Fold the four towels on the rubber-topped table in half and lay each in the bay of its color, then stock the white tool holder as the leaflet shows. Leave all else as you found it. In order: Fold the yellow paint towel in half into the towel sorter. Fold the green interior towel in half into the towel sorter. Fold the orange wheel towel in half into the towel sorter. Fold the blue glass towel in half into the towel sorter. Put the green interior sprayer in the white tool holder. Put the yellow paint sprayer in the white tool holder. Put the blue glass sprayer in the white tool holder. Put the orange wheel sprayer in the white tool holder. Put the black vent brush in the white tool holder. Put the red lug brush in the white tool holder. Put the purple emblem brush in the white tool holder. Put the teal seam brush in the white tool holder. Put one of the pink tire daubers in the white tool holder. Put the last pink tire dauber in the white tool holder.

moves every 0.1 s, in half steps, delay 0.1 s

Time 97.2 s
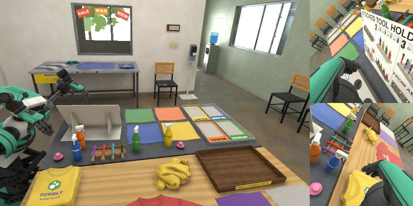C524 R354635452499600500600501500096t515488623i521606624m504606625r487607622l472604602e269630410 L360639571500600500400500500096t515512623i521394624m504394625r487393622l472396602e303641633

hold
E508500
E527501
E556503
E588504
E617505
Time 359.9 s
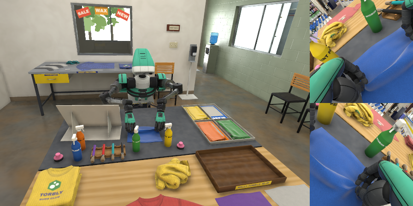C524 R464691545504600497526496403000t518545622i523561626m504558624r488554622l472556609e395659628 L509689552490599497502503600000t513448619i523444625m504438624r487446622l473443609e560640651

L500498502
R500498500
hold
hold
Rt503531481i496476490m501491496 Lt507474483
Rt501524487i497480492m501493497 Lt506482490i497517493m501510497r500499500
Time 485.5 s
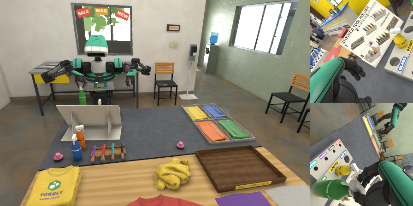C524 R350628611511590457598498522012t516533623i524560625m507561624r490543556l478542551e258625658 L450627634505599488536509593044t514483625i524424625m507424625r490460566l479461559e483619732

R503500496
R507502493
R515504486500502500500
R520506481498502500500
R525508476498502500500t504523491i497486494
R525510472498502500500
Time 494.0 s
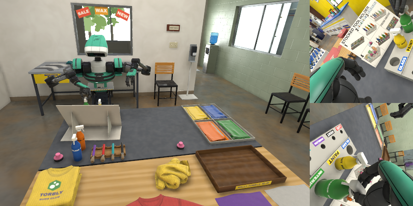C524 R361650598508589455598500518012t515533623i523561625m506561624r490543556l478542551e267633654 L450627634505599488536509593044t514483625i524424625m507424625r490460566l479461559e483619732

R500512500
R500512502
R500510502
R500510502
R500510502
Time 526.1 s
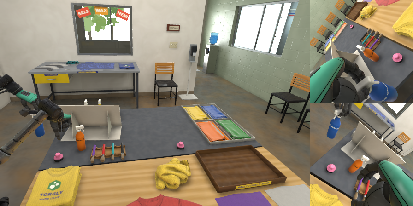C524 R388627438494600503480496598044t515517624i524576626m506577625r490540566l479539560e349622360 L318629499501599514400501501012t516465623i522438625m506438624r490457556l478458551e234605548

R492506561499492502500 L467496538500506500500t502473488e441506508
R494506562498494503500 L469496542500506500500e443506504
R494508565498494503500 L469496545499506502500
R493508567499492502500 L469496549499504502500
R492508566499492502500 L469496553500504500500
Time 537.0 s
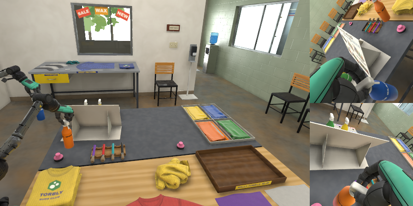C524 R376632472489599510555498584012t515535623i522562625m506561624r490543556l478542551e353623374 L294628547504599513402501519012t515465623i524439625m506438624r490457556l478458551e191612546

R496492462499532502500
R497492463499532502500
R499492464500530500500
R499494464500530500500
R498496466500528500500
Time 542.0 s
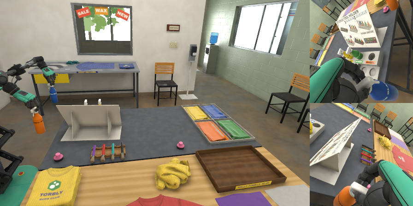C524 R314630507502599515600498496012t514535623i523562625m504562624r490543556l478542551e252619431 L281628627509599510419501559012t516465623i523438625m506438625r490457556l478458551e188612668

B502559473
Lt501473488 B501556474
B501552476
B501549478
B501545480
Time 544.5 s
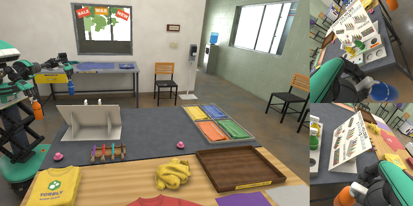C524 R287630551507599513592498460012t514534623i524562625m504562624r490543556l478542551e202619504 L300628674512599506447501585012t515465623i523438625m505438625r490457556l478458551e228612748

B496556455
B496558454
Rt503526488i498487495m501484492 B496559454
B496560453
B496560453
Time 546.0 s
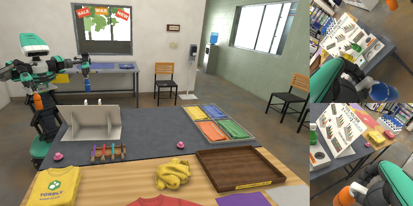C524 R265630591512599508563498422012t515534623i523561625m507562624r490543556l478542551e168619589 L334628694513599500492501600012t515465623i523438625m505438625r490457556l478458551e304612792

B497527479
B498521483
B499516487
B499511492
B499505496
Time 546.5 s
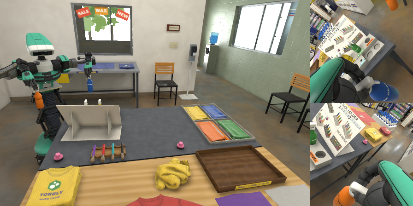C524 R264630597513599507557498418012t516534623i523562625m507561624r490543556l478542551e166619603 L339628696513599499498501600012t515465623i523438625m505438625r490457556l478458551e317612796

B500504496
B502509492
B504517485
Lt502473488m500514493 B506525477
B507533470
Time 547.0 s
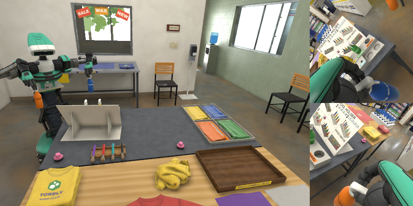C524 R263630598513599507554498416012t516534623i523562625m507561624r490543556l478542551e166619608 L342628694514599499502501600012t515465623i523438625m505438625r490457556l478458551e323612796

B509540463
B511546457
B513552451
B514557446
B515562443
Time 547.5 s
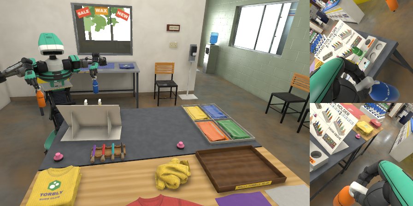C524 R264630605514599505540498409012t516534623i523562625m507561624r490543556l478542551e169619628 L357628687513599497518501598012t515465623i523438625m506438625r490457556l478458551e352612791

R503498502 B516565440
L502498501 B517567438
B517568437
B517568437
B517567437
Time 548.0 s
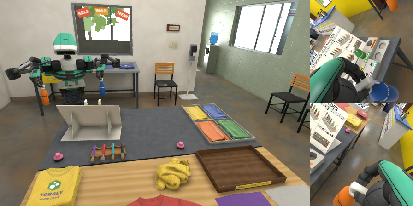C524 R267630614515599501518498402012t516534623i523562625m507561624r490543556l478542551e180619658 L377628673512599494540501592012t515465623i523438625m506438625r490457556l478458551e395612775

B517565439
B516562442
B514558446
B512553451
B511548456
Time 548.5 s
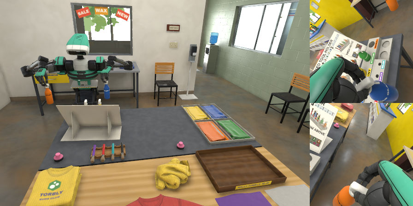C524 R272630622514599498497498400012t516534623i523562625m507561624r490543556l478542551e197620684 L392628655510599491559501581012t515465623i523438625m506438625r490457556l478458551e432612750

B510542462
B508534468
B506526475
B504519483
B502511491
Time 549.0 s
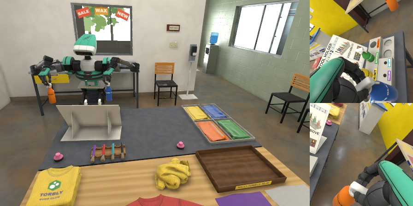C524 R276630625514599496484498401012t516534623i523562625m507561624r490543556l478542551e209619697 L399628643509599490568501573012t515465623i523438625m506438625r490457556l478458551e452612732

B500505496
B500506497
B500512495
B499519491
B499526488
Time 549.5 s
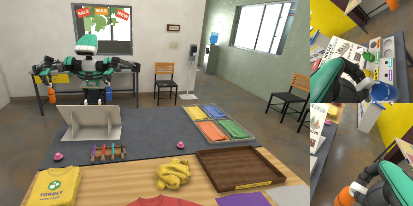C524 R277630627515599496482499402012t516534623i523562625m507561624r490543556l478542551e213619700 L400628642509599490570501571012t515465623i523438625m506438625r490457556l478458551e457612728

B500533485
B500538482
B499543480
B499548478
B500553475
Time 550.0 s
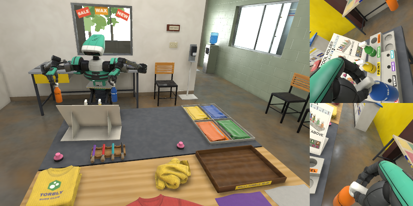C524 R289630631514599495476499403012t516534623i523562625m507561624r490543556l478542551e229619708 L413628639508599489574501567012t515465623i523438625m506438625r490457556l478458551e473612721

B500556474
B500559473
B500560472
B500560472
B500560472
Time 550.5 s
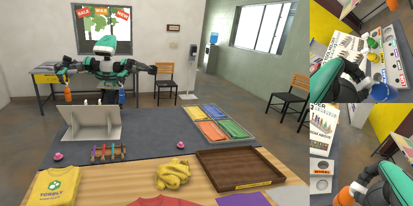C524 R309630636513599494466498406012t516534623i523562625m507561624r490543556l478542551e255619719 L433628631507599489581501559012t515465623i523438625m506438625r490457556l478458551e500612708

B500560472
B499558473
B499554475
B500551477
B500547478
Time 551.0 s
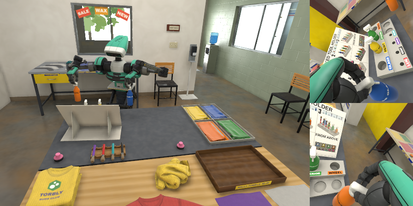C524 R329630640512599492457498410012t516534623i523562625m507561624r490543556l478542551e284620727 L451628622506599488586501550012t515465623i523438625m506438625r490457556l478458551e526612691

B500542480
B499536483
B499530486
B500523489
B500517493
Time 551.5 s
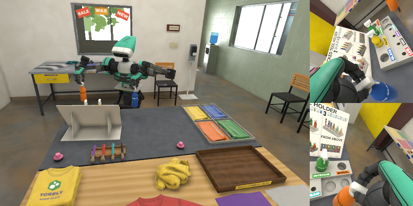C524 R341630641512599492451498413012t516534623i523562625m507561624r490543556l478542551e304620731 L462628615505599488589501545012t515465623i523438625m506438625r490457556l478458551e543612679

B500510496
hold
hold
hold
hold
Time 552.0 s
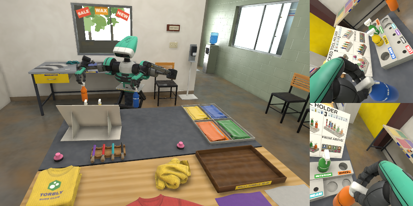C524 R343630641512599491450498413012t516534623i523562625m507561624r490543556l478542551e308619732 L464628614505599488590501544012t515465623i523438625m506438625r490457556l478458551e546612675

hold
R501498497500502500500 L500498500
R498498494500504500500 L494498500
R496498491500506500500 L487498501500502500500
R494498485500508500500 L480498499500504500500
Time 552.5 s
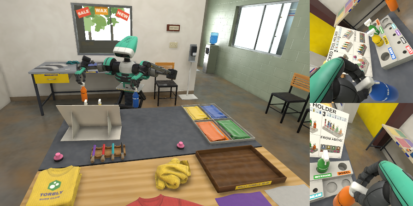C524 R343630640512599491448498414012t516534623i523562625m507561624r490543556l478542551e308620731 L463628614505599487590501544012t515465623i523438625m506438625r490457556l478458551e546612675

R494498479500512500500 L476500499500506500500
R492498473500514500500 L473500497498506501500
R491500471500516500500 L471500496498506501500
R490500469497518499500 L466500496500506500500
R491500465497518499500 L463500497500506500500
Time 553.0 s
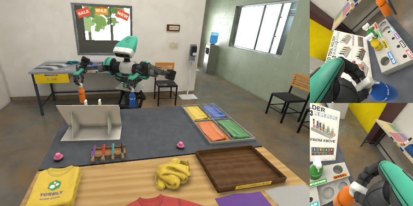C524 R340630633511599490438499422012t516534623i523562625m507561624r490543556l478542551e310620724 L456629613504599487592501539012t515465623i523438625m506438625r490457556l478458551e543612670

R490500463500520500500 L461500498498506501500
R489498461500522500500 L460502496498508501500
R489498461498522501500 L459502494498508501500
R491500461498520501500 L459502494497508499500
R491502461500520500500 L460502496497508499500
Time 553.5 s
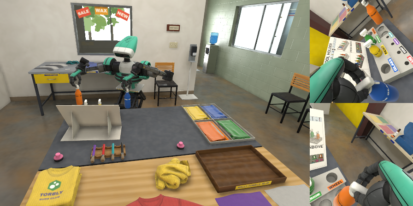C524 R337631622509599488424499435012t516534623i523562625m507561624r490543556l478542551e314620714 L445630612503599486595502532012t515465623i523438625m506438625r490457556l478458551e536613663

R490500463499520498500 L460502496500506500500
R493498464497520499500 L463502497500506500500
R493500466498520501500 L464502497498506501500
R497502469498518501500 L467500498498506501500e478496483
R498500473498514501500 L471500498498506501500t502474489i498515494m500515492e479494484
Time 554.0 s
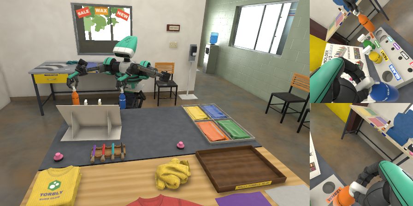C524 R334632612507599486413499450012t516534623i523562625m507561624r490543556l478542551e321619704 L434631611503599485596501527012t515465623i523438625m506438625r490457556l478458551e528613656

R500500477500512500500 L475502497e482498487
R501500480500512500500 L478504498500504500500e485500489
R501502480498510501500e515490484 L480502497
R501504480498510501500 L480504497501502502500
R503502480498510501500 L480504497499502503500
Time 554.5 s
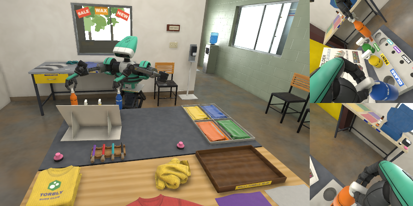C524 R333633605506599485408499460012t516534623i523562625m507561624r490543556l478542551e326617698 L428632610502599485597501523012t515466623i523439624m508439624r490457556l478458551e523613653

R504506481500510500500 L480508499498504501500
R504506481500510500500 L482506498
R504506481500510500500 L481506496500502500500
R504508481498508501500 L481508496500504500500
R504508483498508501500 L481508496t503472488m498514493
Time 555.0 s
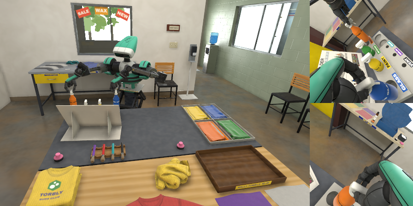C524 R334636599504599485405499469012t516534623i523562625m507561624r490543556l478542551e331616693 L422635609502599485598501520012t515466623i523439624m508439624r490457556l478458551e519614651

R502508484500508500500 L482506498500502500500
R503506486500508500500 L485506499500502500500
R504506488500508500500 L487506499
R502506489498506501500 L489506498
R503504490498506501500 L489506498498502501500
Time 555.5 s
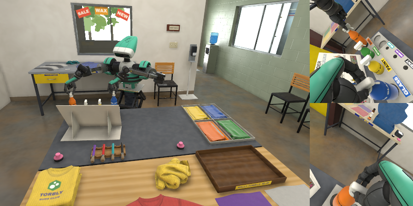C524 R334638595503599485403499476012t516534623i523562625m507561624r490543556l478542551e337616689 L418638608502599485598501519012t515466623i523439624m508439624r490457556l478458551e515615649

R502504493 L489504500
R502502493500504500500 L492502501500502500500
R502502495 L496500501
L498500501
hold
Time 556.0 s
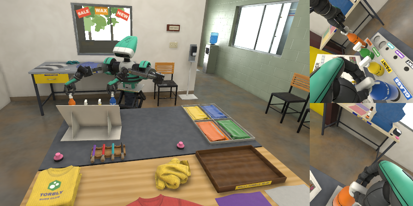C524 R334640593502599484402499479012t516534623i523562625m507561624r490543556l478542551e340616686 L415639608501599485599501517012t515466623i523439624m508439624r490457556l478458551e513615648

hold
hold
L501496502i499513495
hold
hold
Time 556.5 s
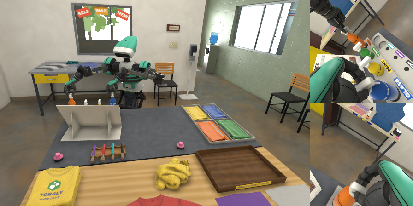C524 R335640593502599484402499479012t516534623i523562625m507561624r490543556l478542551e340616686 L415639607501599485599501517012t515466623i524439624m508439624r490457556l478458551e513615648

hold
hold
hold
L501496504
hold
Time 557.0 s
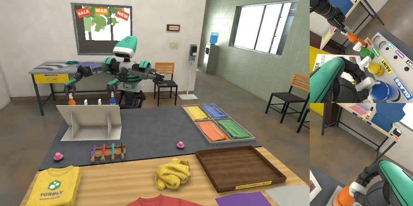C524 R335640593502599484402499479012t516534623i523562625m507561624r490543556l478542551e340616686 L415639607501599485599501517012t515466623i524439624m508439624r490457556l478458551e513615648

hold
Lt504472487
hold
L500498500
hold
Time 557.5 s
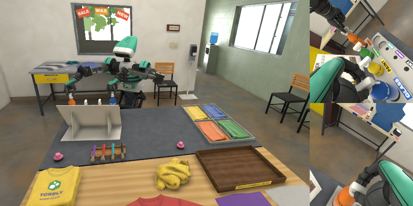C524 R335640593502599484402499479012t516534623i523562625m507561624r490543556l478542551e340616686 L415639608501599485599501517012t516466623i524439625m508439624r490457556l478458551e514615648

R501498502
R501500502 L501500502
hold
R501500502 L501500502
R501500502 L500500500
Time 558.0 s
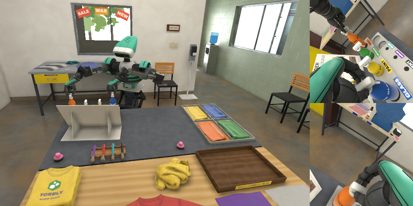C524 R335640593502599484402499479012t516534623i523562625m507561624r490543556l478542551e340616686 L415640607501599485599501517012t516466623i524439625m508439624r490457556l478458551e514615648

R499502503 L500502500
R499502503t502526489i498488496m498484491 L500502500499500498500
R501502502 L500502500
R501500502 L500500500
R499500503 L501500502
